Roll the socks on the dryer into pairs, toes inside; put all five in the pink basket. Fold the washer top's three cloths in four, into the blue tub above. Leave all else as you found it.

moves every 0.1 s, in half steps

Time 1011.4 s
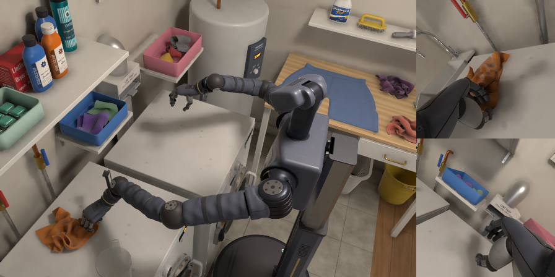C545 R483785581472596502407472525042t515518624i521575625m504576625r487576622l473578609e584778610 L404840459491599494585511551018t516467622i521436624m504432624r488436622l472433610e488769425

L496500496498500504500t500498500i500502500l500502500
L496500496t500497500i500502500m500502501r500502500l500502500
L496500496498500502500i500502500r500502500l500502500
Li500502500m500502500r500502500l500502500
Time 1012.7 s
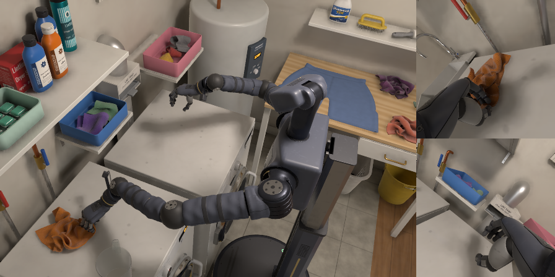C545 R483785581472596502407472525042t515518624i521575625m504576625r487576622l473578609e584778610 L403840458489599493585513551004t516460622i521443625m504439625r488443622l472441609e488769425

Lt500497500i500502500m500502500r500502500l500502500
L500498502500500502500
L509488509496502506500i500503499m500502500r500502500
L520480521495504508500t500496499i500504499m500502500r500502500l501502500
L529480536497504510500m500502500
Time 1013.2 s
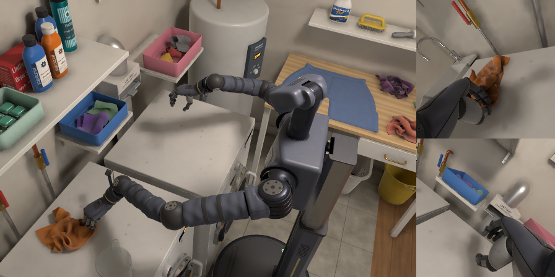C545 R483785581472596502407472525042t515518624i521575625m504576625r487576622l473578609e584778610 L405838461485598491585518549002t516459623i521443625m504441625r488445622l472443610e488768423

L538486549497506510500
L544490559499506510500t500496499i499504499m500502500r500502500l500501500e498494506
L547494563501508508500l500501500e497496514
L547494565500508506500i500505499e499500518
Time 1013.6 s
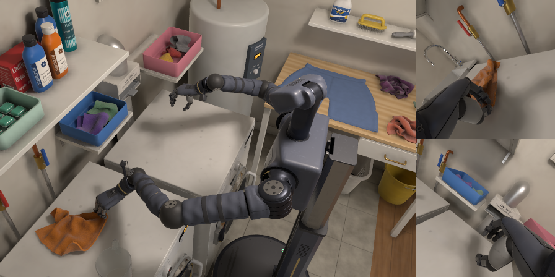C545 R483785581472596502407472525042t515518624i521575625m504576625r487576622l473578609e584778610 L414835473476597491586525545001t516459623i521443625m504443625r488447622l473444610e488767424

L549496565500508504500t500495498l500501500e500502522
L549498563500510502500m500501499r500501500l500501500e501504520
L547498561500510500500i499505498l500501500e502504524
L547498561500510500500t501495499e502502526
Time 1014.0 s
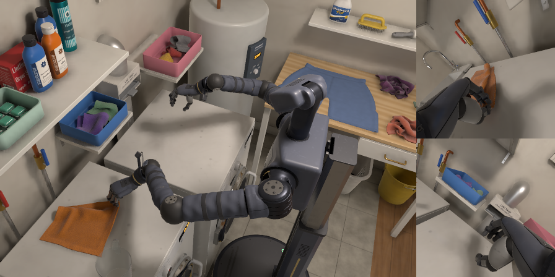C545 R483785581472596502407472525042t515518624i521575625m504576625r487576622l473578609e584778610 L424835487474596493588527539000t515458622i521445625m504444624r488448622l473446610e488768429

L549498561502510502500m500501500e502504528
L550498558502510502500e502504528
L550500558500512500500l500501500e504506528
L552500558500514500500i500504499r500501500e504506530
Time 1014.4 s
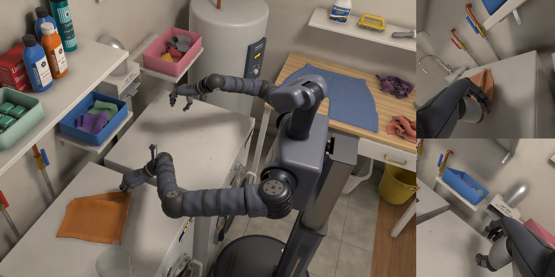C545 R483785581472596502407472525042t515518624i521575625m504576625r487576622l473578609e584778610 L435834501472596496591528532000t515457623i521446624m504443625r488448622l473446610e488769436

L557500562500514500500e506506532
L563500562500516500500e507504534
L567500561500518498500m500502499e506504532
L566500557500518500500t501496498e506504532
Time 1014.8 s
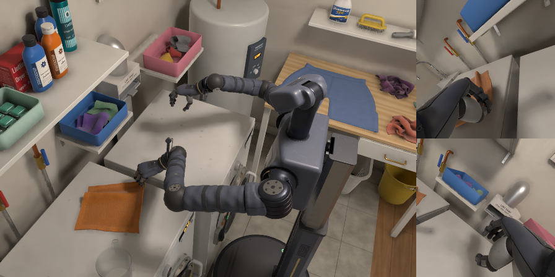C545 R483785581472596502407472525042t515518624i521575625m504576625r487576622l473578609e584778610 L449834515472596499594527520000t515457623i521447624m504443625r488449622l473447610e490770443

L566500557500518500500e509506533
L564500555500518500500e510504533
L562500550500518500500t500496499e510504531
L551500540500514498500m500502500e508502525
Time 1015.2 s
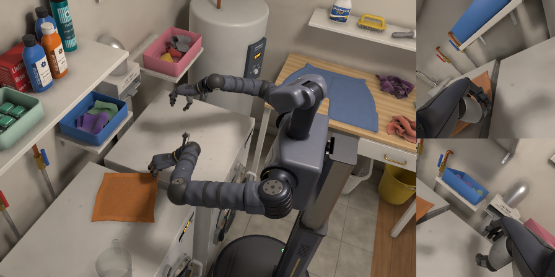C545 R483785581472596502407472525042t515518624i521575625m504576625r487576622l473578609e584778610 L463834527472596503596528507000t516456622i521447624m504444624r488449622l473447610e492771450

L538500529500510498500
L519500515500506500500
Li500503499r500501500l500501500
L500500500
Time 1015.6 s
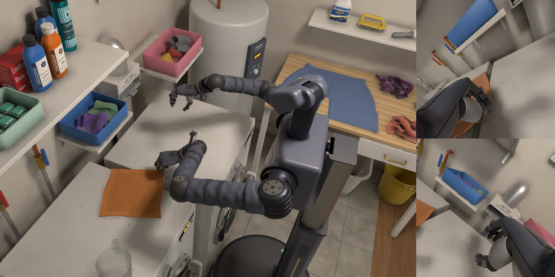C545 R483785581472596502407472525042t515518624i521575625m504576625r487576622l473578609e584778610 L468834531472596504596528502000t516456623i521448624m504444625r487449622l472447610e493771453

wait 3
Lm500502499
hold
Rm500501500 L500500500
R502502500500498500500m500499500 L507508512502502498500
R504506502500496498500 L516516523502504494500
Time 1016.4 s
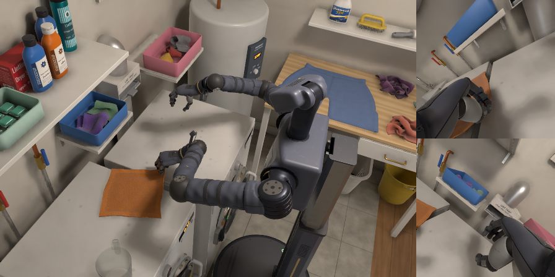C545 R483785581472596502407472524043t515518624i521575625m504576625r487576622l473578609e584778610 L469835532473596505596527502000t516457623i521447625m504444625r488450622l472448610e493772454

R504510506500492498500 L520520527499504492500
R505514508498490498500m500501500r500499500l500499500 L520520527499504492500
R507516508498490496500t500505500i500498500m500500501 L515514519499502492500t500498499i500501499m501501499r500498500l500498500
R506518506500490494500t500501500i500499500 L513506509500502494500t500504501i500497501m500499500r500494500l500495500
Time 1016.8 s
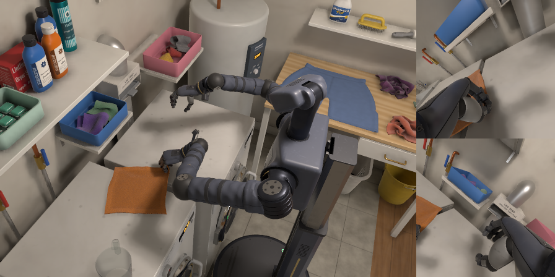C545 R484788583474597500405475518041t515519624i521575625m504575625r487575622l473577609e587777611 L473839538479598505598521499000t516457623i521448624m504444625r488449622l472447609e496774458

R506520504500488494500m500499500 L510502503500502494500t499513502i500489501m500492501r500490499l500489500
R508520503500488496500t500499500 L510500501501500492500t500509502i500494501m500496501r500492500l501494500
R508522505500488496500 L512500501502500494500t500514501i500486500m500489500r500491500l500491500
R508524505498488494500r500499500l500499500 L514498501500500496500t500503500i500494500m500497499r500496500l500496500
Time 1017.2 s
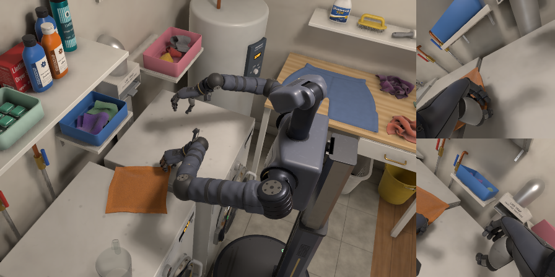C545 R486793584478598497403479509040t515520624i521574625m504574625r487575622l473577609e591777612 L475840538484599506599516498015t515468625i521438625m504437626r488439622l473438610e496775458

R506526504498490494500 L518488495500502496500t500510500i499486500m501489499r500490500l500491500
R504526502500490496500 L519478489500506496500t500502500i499493500m501495500r500495500l500495500e487480485
R503530492500490496500 L514468471500510498500t500508500i500493500m500493500r500491500l500490500
R501534480500492496500 L511462455502512498500t500504500i500501500m500499500r500496500l500495500
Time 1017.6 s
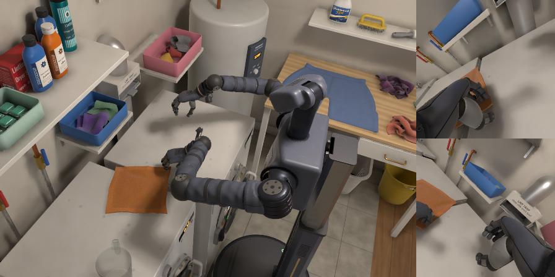C545 R487799584482598495402483501040t515520624i521574625m504574625r487574622l473576609e593777612 L479835535486599506599514494032t515475625i520427625m504428625r487431621l473429610e493772454

R493540462500494496500 L505468435504516496500t500505500i501499500m500498500r500495500l500494500
R486546449498494494500 L498478422502518496500t500503500
R484546441498494494500 L494490414502520496500i500499500e480476397
R483544439500494496500 L491498410502522496500e488474391
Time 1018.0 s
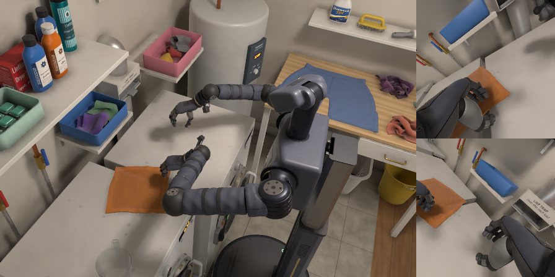C545 R485809573487599493401486497040t515520624i521574625m504574625r487574622l473576609e588783609 L480830519490599510598512481038t515480624i521426625m504426625r487426621l473423610e488767433

R486540441500496498500 L491500408500520496500e498480388
R486536441500496498500 L491500406500520496500e508480387
R486534441500496498500 L489500409500520498500e514472389
R486530441500498498500 L487500411500520498500
